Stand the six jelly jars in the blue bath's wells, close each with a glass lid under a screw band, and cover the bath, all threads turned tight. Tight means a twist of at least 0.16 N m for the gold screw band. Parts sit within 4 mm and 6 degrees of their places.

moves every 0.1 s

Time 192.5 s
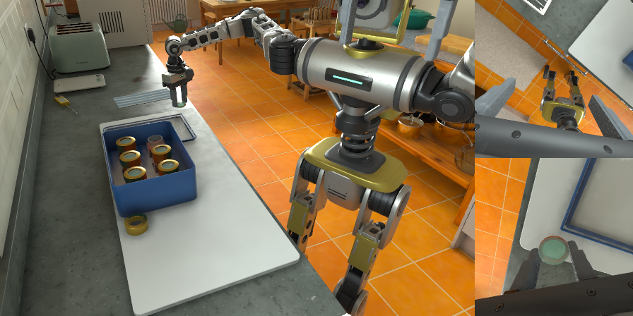C533 R445640561500600500442500418042e515568569 L553536374500600500425500567110e618507390

R497470464500483500500
R497476460500482499500
R497480457500481499500
R496484455500481500500e482503494
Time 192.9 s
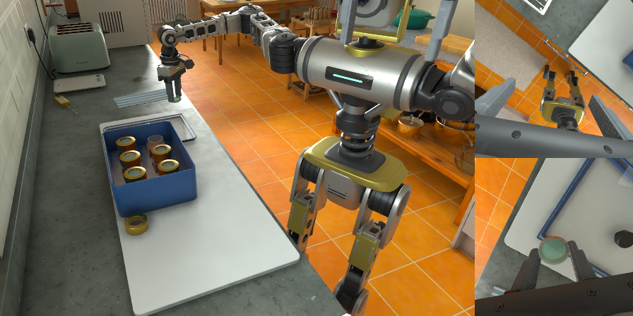C533 R444627543500600501468501405042e511565568 L553536374500600500425500567110e618507390

R496486454499482500500
R496487454499482500500
R497489454500482500500
R497491453500481500500
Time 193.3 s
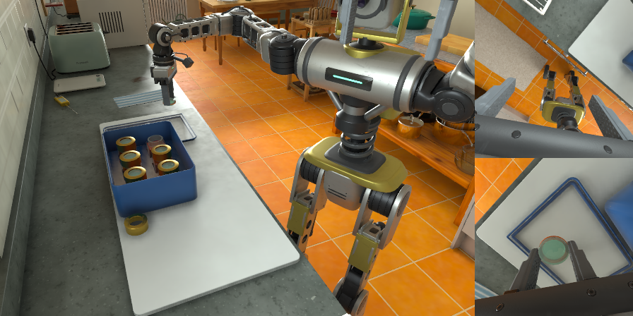C533 R442622524500600501494501400042e502567565 L553536374500600500425500567110e618507390

R496491453500481499500
R496492453499482500500
R496493453499482500500
R497494453500481500500
